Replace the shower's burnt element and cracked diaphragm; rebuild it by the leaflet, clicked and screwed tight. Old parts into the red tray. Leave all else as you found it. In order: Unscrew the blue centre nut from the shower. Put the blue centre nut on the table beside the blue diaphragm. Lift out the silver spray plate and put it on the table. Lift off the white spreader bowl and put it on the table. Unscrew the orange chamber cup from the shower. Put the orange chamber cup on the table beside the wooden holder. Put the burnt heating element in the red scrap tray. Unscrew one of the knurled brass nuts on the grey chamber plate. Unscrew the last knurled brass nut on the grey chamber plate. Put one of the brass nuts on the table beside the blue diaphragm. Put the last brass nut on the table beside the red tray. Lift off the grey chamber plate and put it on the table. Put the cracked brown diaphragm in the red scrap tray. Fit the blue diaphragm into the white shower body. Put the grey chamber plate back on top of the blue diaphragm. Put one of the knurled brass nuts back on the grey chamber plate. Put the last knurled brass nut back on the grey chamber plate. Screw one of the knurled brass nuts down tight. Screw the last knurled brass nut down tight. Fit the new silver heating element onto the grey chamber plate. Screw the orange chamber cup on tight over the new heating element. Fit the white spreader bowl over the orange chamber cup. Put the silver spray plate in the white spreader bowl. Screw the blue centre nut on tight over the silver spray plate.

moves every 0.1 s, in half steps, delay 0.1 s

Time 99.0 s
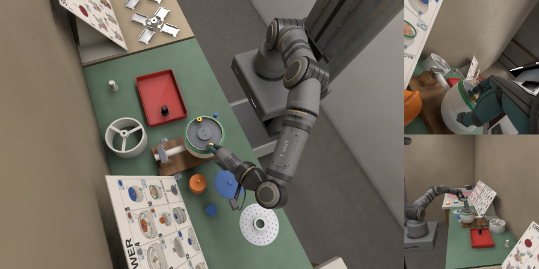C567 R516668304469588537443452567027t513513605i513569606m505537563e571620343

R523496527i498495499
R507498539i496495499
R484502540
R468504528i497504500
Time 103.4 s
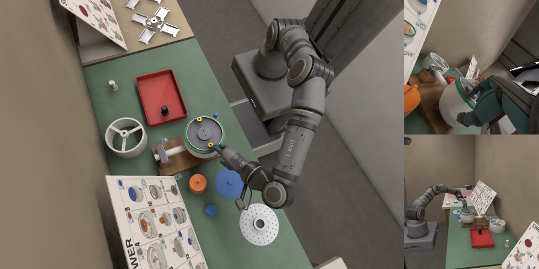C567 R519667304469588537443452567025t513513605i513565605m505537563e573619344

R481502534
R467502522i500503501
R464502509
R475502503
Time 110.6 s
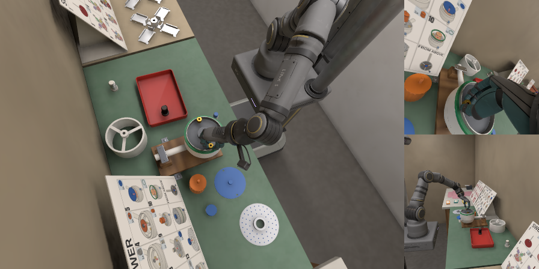C567 R513664311500600500404500529008t517528605i520549605m505548604e569589370

R498494502500492500500
R498492502
hold
Rt499513495i499494498m500495497
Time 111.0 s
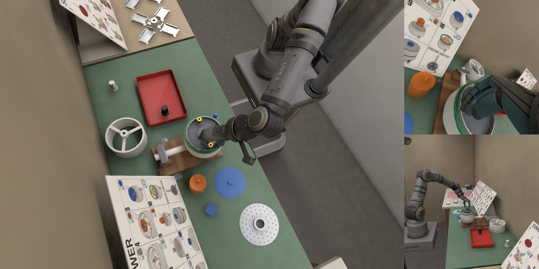C567 R513663311500600500402500522007t515529604i520549605m505549605e570587374

Rt501511497i499495499m500495498
hold
Rt501510497i499494498
R498496502
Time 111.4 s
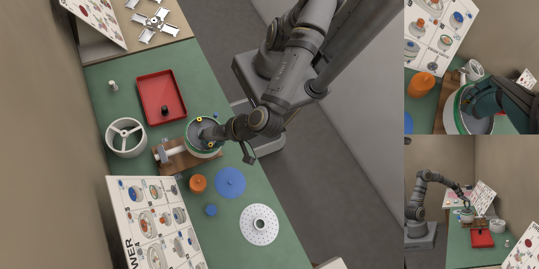C567 R513663311500600500402500522007t516530605i520550606m505549605e569586374

R498482502500498500500
R500462502500496500500
R506432503500490500500
R514410502500484500500
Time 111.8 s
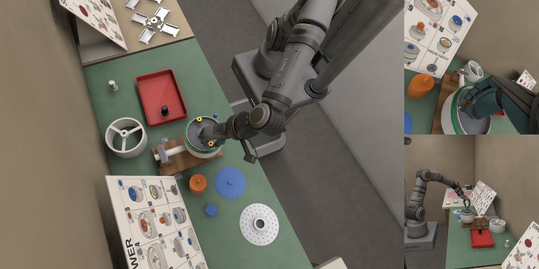C567 R513659311500600500402500520007t516529605i520550605m505549605e570586375

R536408503500478500500t501511496m500495497
R558426506500478500500
R582472507500478500500t502511496i499493498
R592520508500476500500t501513495i498492497m499494497
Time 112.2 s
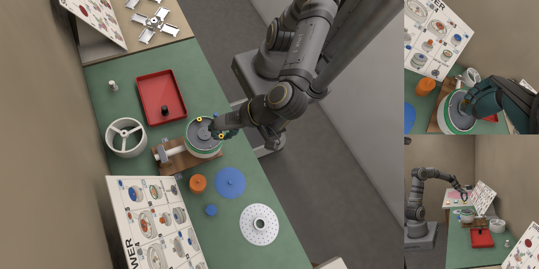C567 R521645311500600500400500508007t517529604i520550605m505549605e571582384

R590570508500474500500t501511496i498493497
R580602507500472498500t500510497m500495498
R562624506500470498500m500496499
R546634504500470498500t499511496m500496498
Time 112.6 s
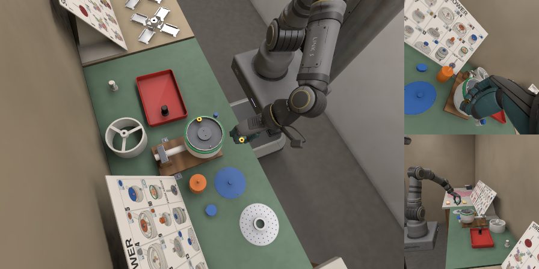C567 R537657312499600500400499491007t518530604i519550605m505548604e573581389

R530638504500470498500t500514495i499492497
R518634504500472498500t500515494i499491497m500495497
R508620503500476500500
R502600502498482500500
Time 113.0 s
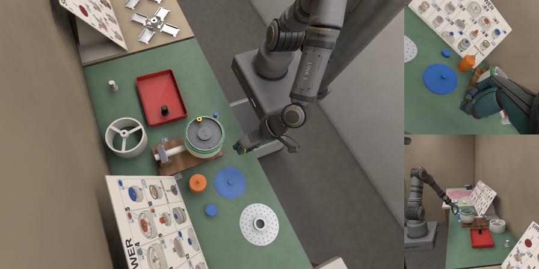C567 R542679312500600501403500475006t518530604i520550605m504547604e574583382

R498572502498488500500t499514495i498490497
R497546504
R498522502
R498508502t498509497i498492497m500497499
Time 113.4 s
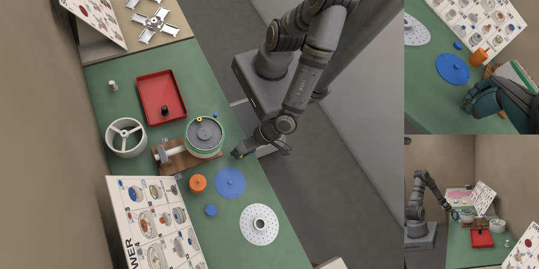C567 R542695313500600500406500467006t518530604i520550605m504547604e576587373

Rt498510497
Rt499512496i499492497
Rt499514495i499491497m500496498
Rt499511496i499493497
Rt500504499i499498499m500499499
R498500500t500499500i499501500m500501500
Rt500498500i499502500m500502500
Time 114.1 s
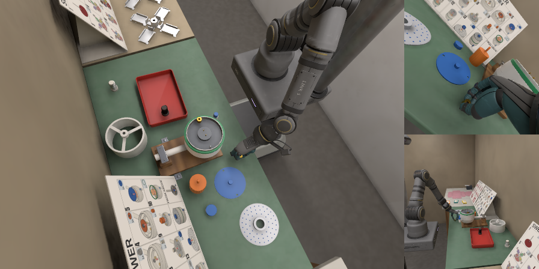C567 R542695313500600500406500466006t518529604i520550605m504547604e576587373

Rt500498500i500502500m500502500
Rt500498500i500502500m500503500
Rt499495500i500506500m500507501
Rt497493500i500507500m500509501
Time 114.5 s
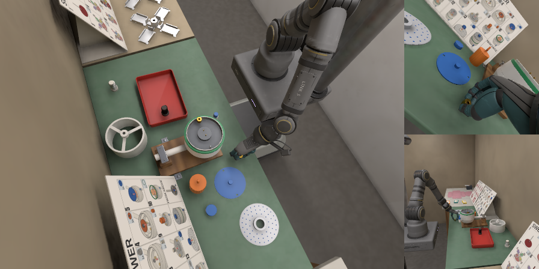C567 R542695313500600500406500466012t518527604i519552605m504550604e576587372

R498494502t496494500m501507501
R498480502t496496500
R498458502
R496426499m500501500
